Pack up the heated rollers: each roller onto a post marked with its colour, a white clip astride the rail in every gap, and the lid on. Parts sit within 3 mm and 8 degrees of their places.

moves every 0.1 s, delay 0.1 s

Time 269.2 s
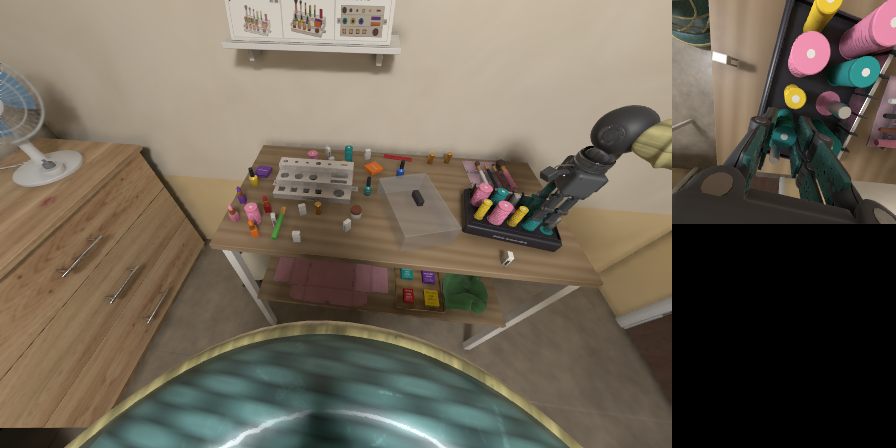C550 R637620360500600500529500596026e680546248

hold
R499500500500500500521
hold
hold
hold
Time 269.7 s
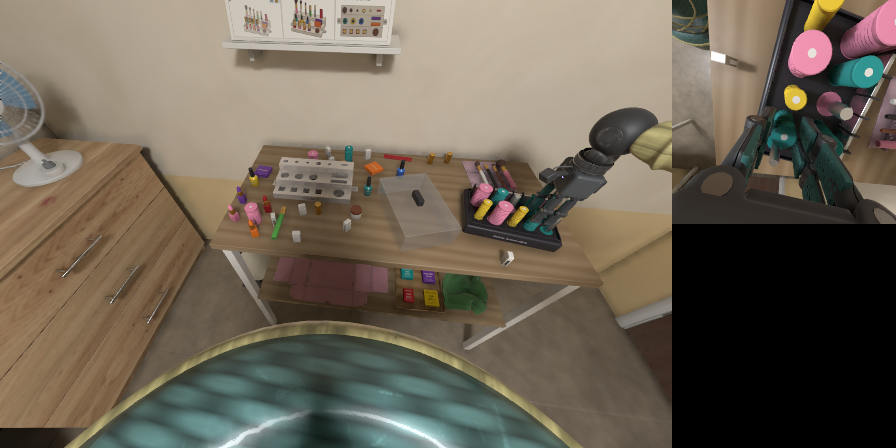C550 R637620360500600500529500596043e680547248

R500497500
R498488500
R493480500
R476481501500499500500
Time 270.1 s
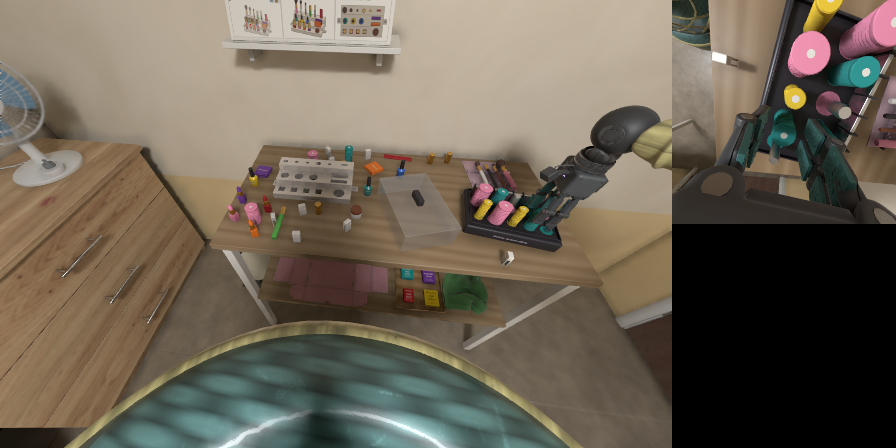C550 R637618360500600500529500596048e680546248

R459487503500497500500e493487519
R449493504500496500500e491486525
R446497504500497500500e489484528
R445498504500497500500e486482531
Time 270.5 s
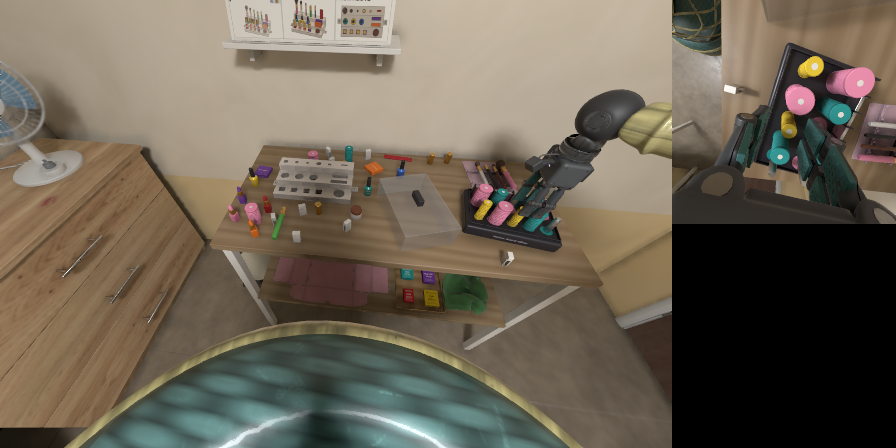C550 R622613361500600501526500597048e678541255

R445499504500496500500e484482533
R445500504500495501500e483483533
R445500504500495501500e481483534
R445499504500495501500e479484536
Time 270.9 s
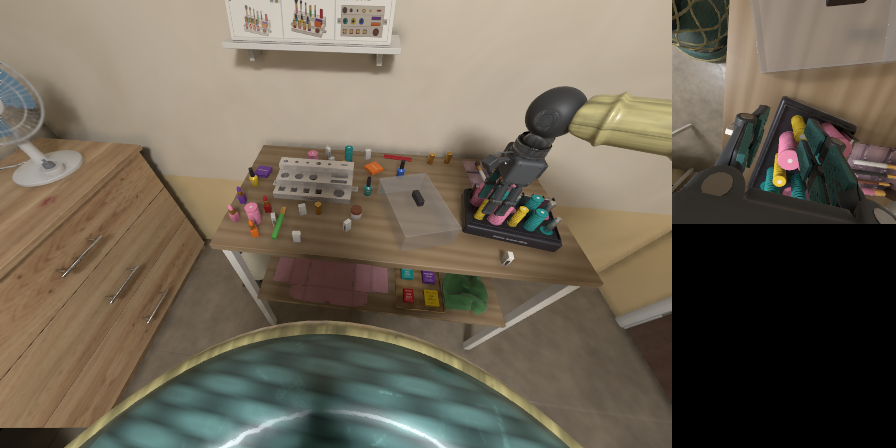C550 R599612363500600500520500598048e671532269

R445499504500494501500e477485536
R445500504500494501500e475485537
R446500504500494501500e472486537
R446500504500494501500e471487536
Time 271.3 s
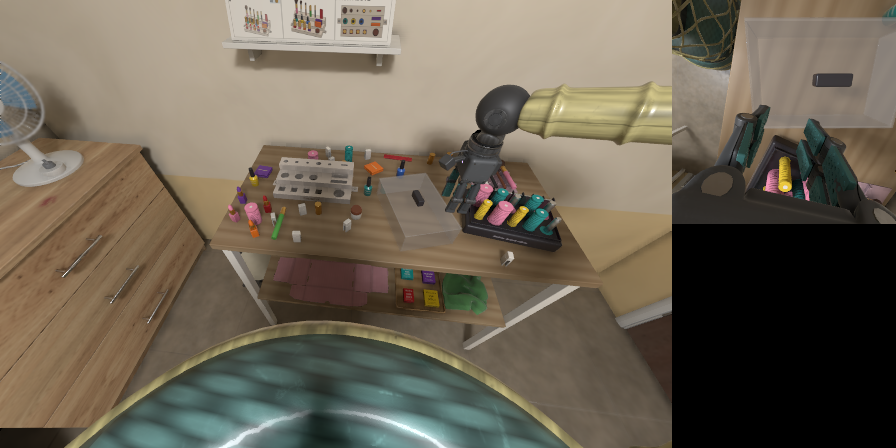C550 R575612364500600500512500599048e660525285

R445500504500494500500e469489537
R445499505501494500500e467490536
R445500505501494501500e466491535
R446500504500494501500e464492534
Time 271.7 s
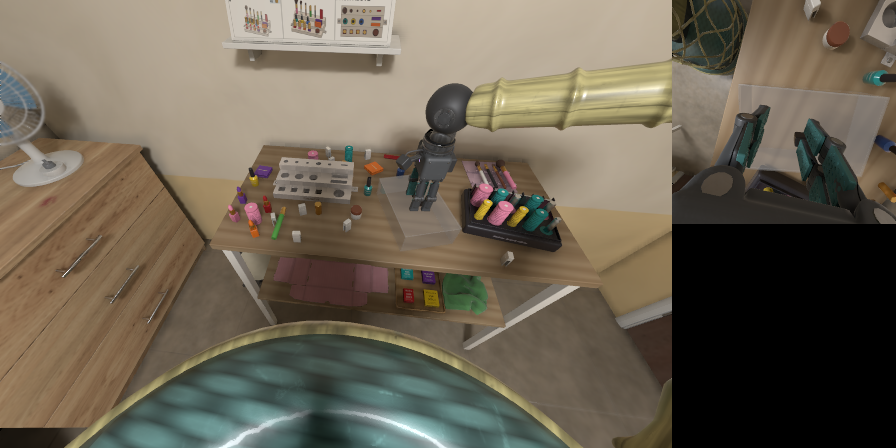C550 R551612366501600500503500600048e646519302

R446499504500494501500e462493533
R446500504500494501500e460496532
R446500504500494501500e459496530
R446500504500494500500e458497529
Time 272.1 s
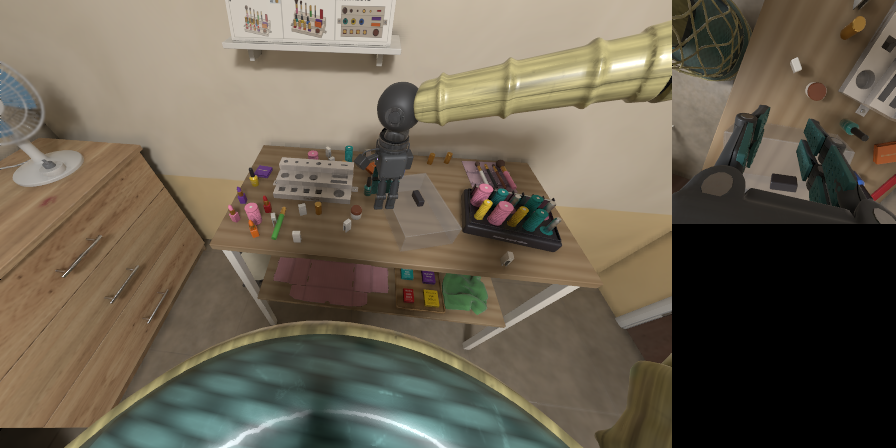C550 R528612368500600500494500600048e630516317

R446499504501494500500e457497527
R446500504501494501500e456499526
R446500504500494501500e456501524
R446500504500495501500e455502522
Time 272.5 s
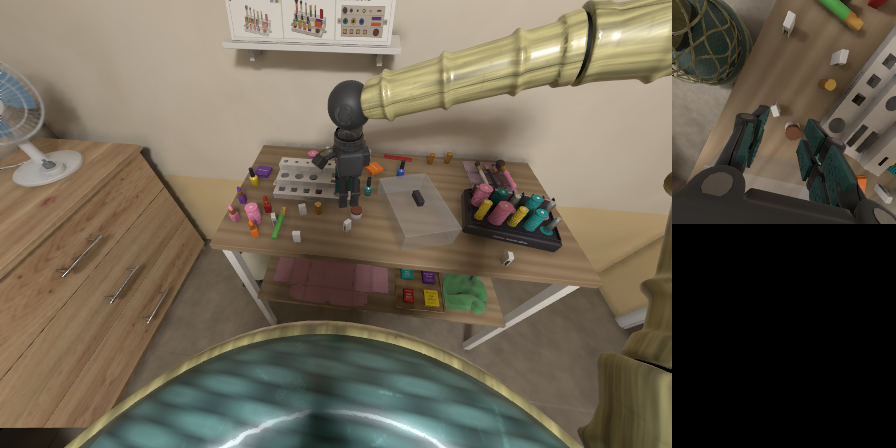C550 R504612370501600500485500599048e610515329

R446500504500495501500e454502520
R447500504500495500500e454503518
R447500504501495500500e453505516
R446500504501495501500e453506514
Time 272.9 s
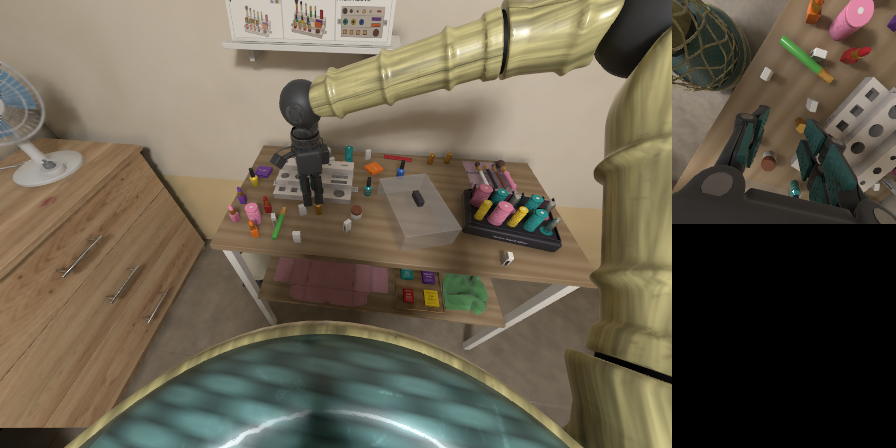C550 R481613372501600499477501597048e589516338

R446500504501496501500e453506512
R447501504500497501500e452507511
R448504503500497501500e453510510
R452507503501497501500e456511508
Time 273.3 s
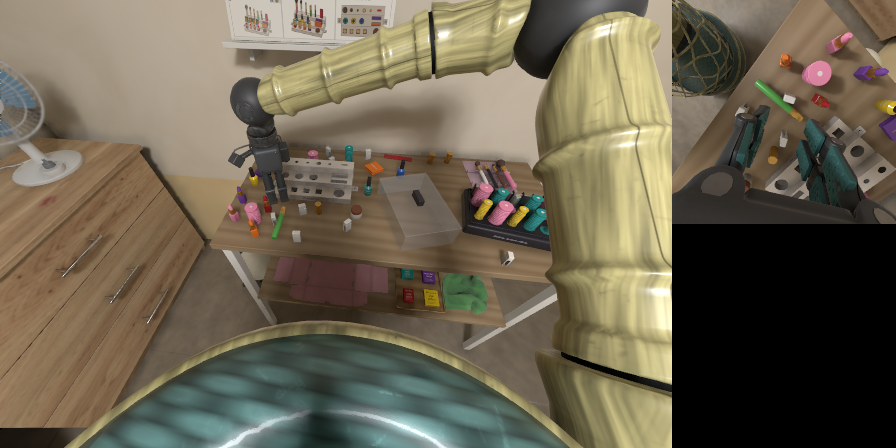C550 R458613373501600499471501596048e568519344

R459510503501498500500e461512506
R471513503
R483516502
R493512501
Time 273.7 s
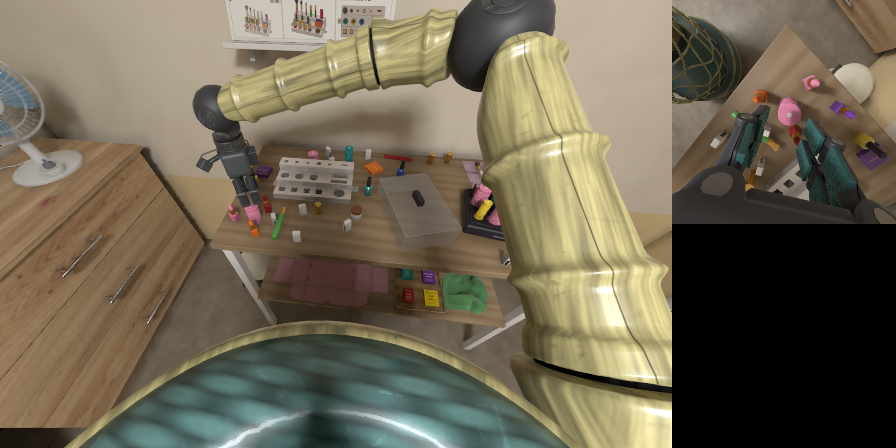C550 R440617375501600499468501595048e551524347

R499505500
R500501500
hold
hold
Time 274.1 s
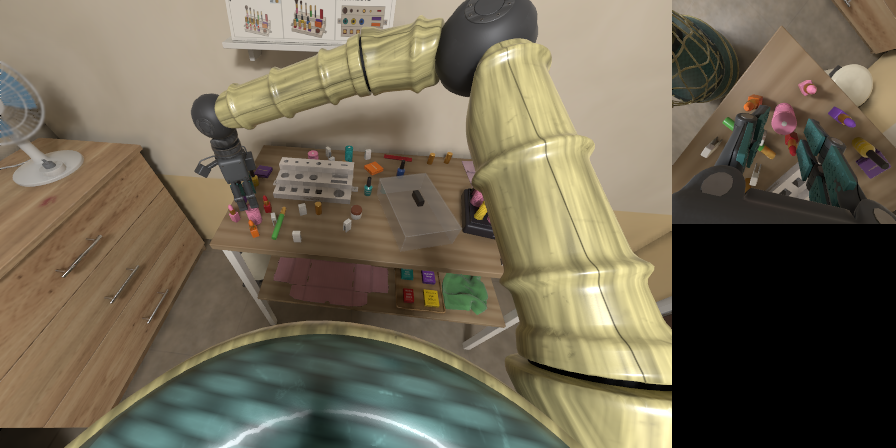C550 R438620375500600500468500595048e548525348

R501500500
hold
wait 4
R501500499
hold
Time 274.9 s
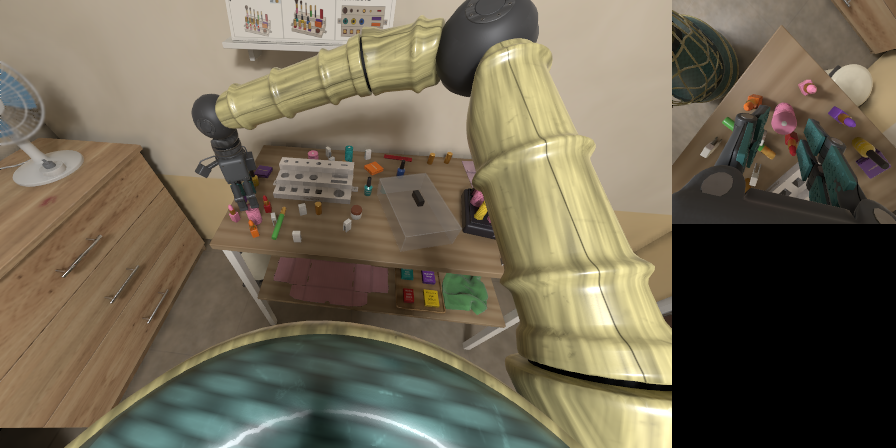C550 R438620375500600500468500595048e549525348

hold
hold
R500508500500499500506
R500515500
R500518500500500500500e499510504
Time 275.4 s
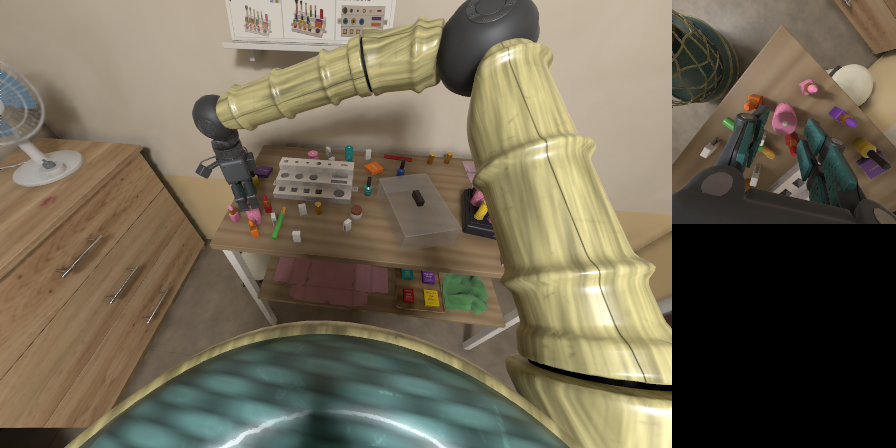C550 R438622375500600500467500595048e549526348

R500516500e499510504
R500514499e499508503
R499511499
R499507500
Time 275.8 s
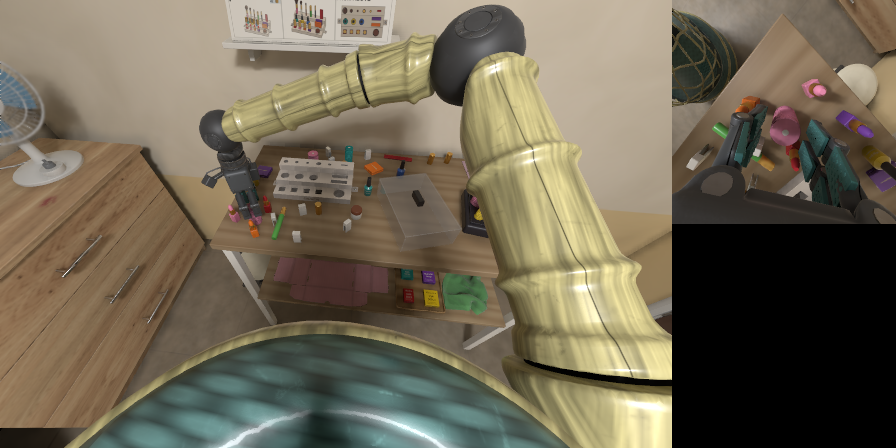C550 R438629375500600500467500595054e548530349

hold
hold
hold
R500500500500500500472
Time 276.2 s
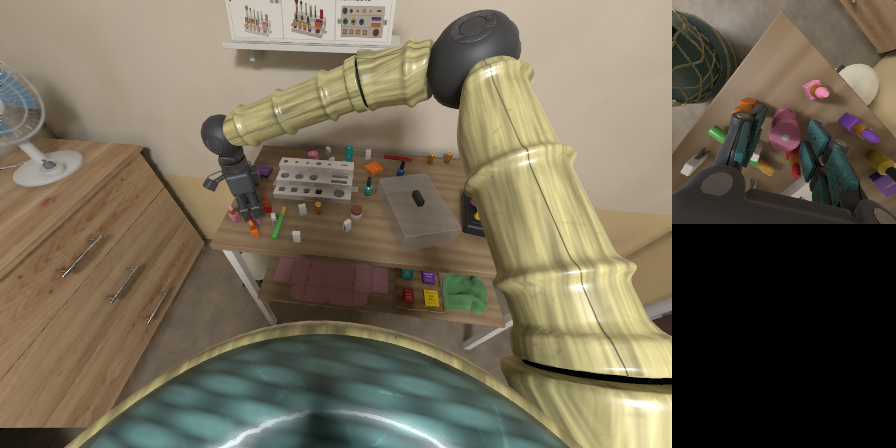C550 R438631375500600500467500595054e548531350

hold
hold
hold
hold
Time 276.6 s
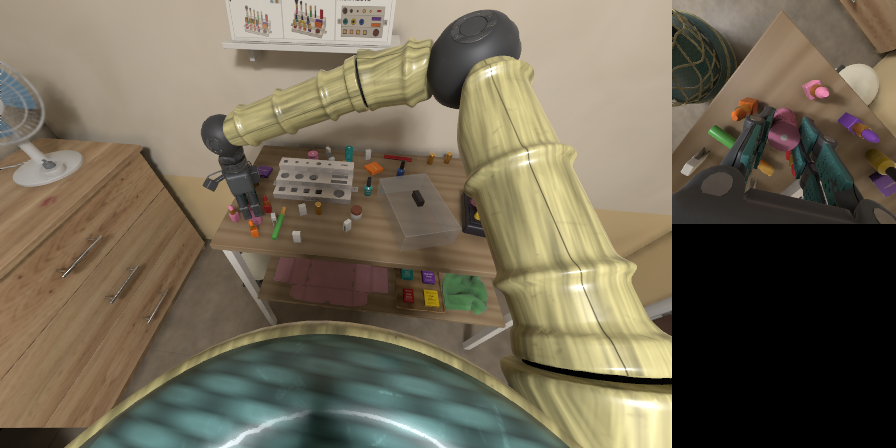C550 R438631375500600500467500595034e548531350

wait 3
R500494499
R500484499
R502470500e507486495
R504457500500501500500e510481493
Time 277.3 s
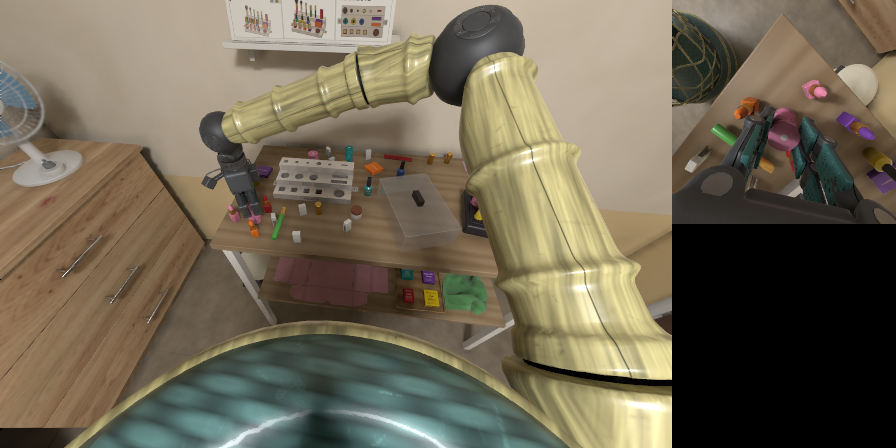C550 R438628375500600500467500595034e548529349

R513453500500502500500e518477491
R526456501500503500500e529476489
R538465501499504500500e538479489
R547476501499504500500e545484490
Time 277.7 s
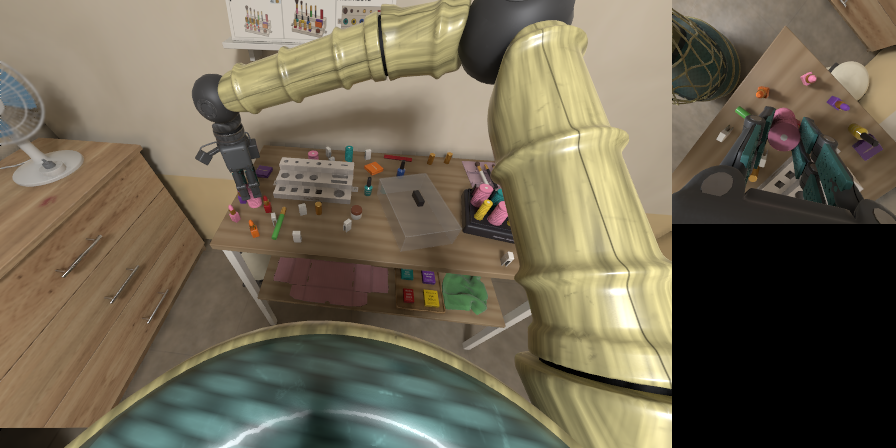C550 R444609375500600501470499595034e557519345

R552487501499504500500e549489490
R555495501499504500500e549493489
R556499501499505499500e549496488
R556500501500505499500e548497486
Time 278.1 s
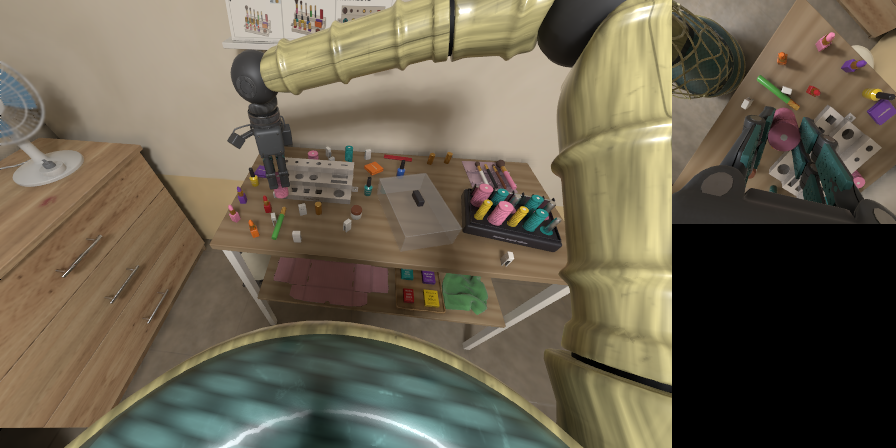C550 R466602375499600500476500597034e577513340

R556500501500505499500e548498484
R556500501499506499500e547499483
R556500502499506500500e546500481
R555501502500506500500e545501479
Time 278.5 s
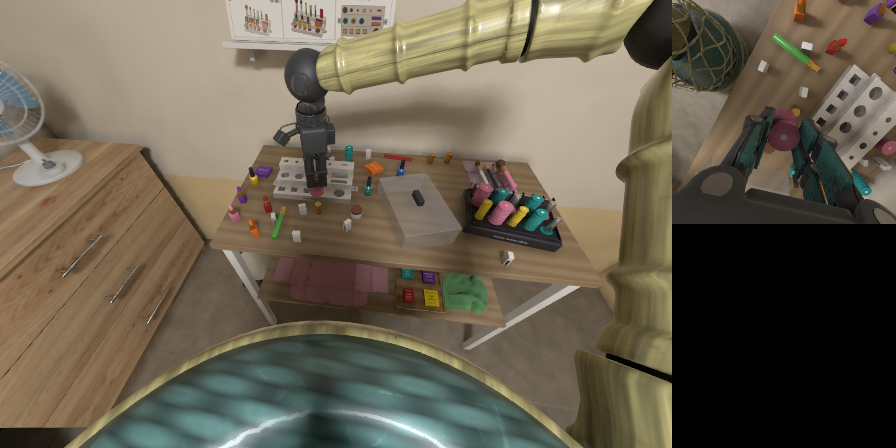C550 R490602375500600500484500599034e598512333

R555501501500506499500e544502478
R555500501499506499500e542503477
R555500501499506499500e541504476
R555500501500506499500e540505474
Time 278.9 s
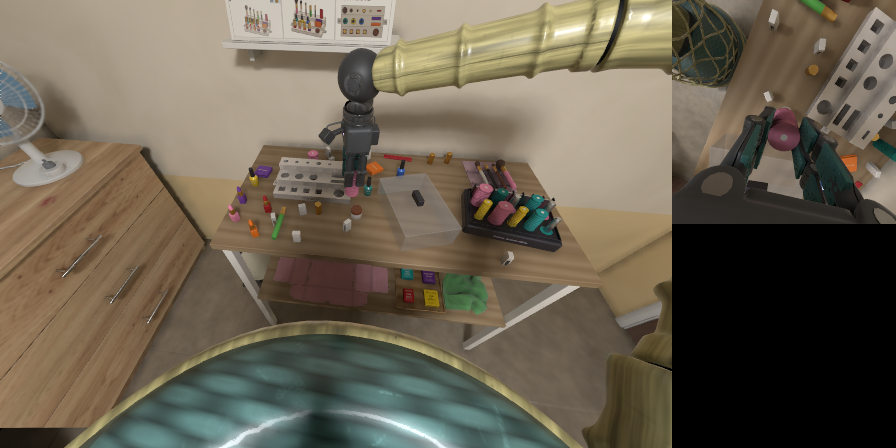C550 R514602376499600500493500600034e618513323

R555499501500506500500e539505472
R555500501500506499500e538506471
R555500501500506499500e535508472
R555500501499506499500e534509471
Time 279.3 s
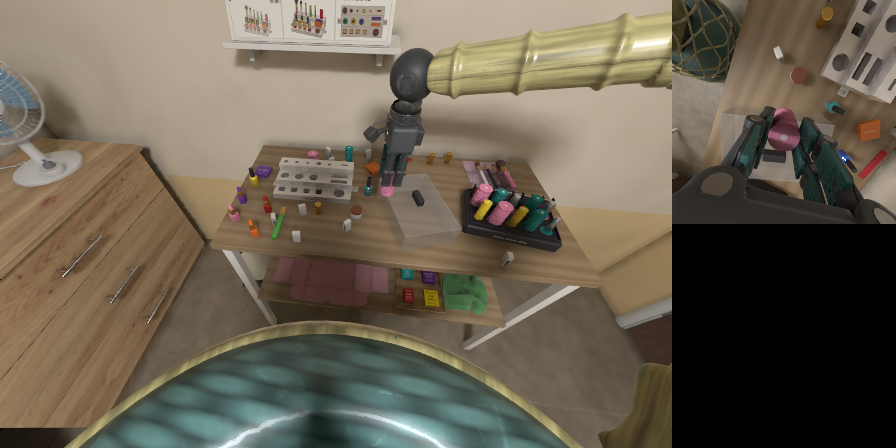C550 R539602376499600500502500600034e636516311

R555499501499506500500e532509470
R555499501500506499500e529509470
R555500501500506499500e528510470
R554500501500505499500e526511471
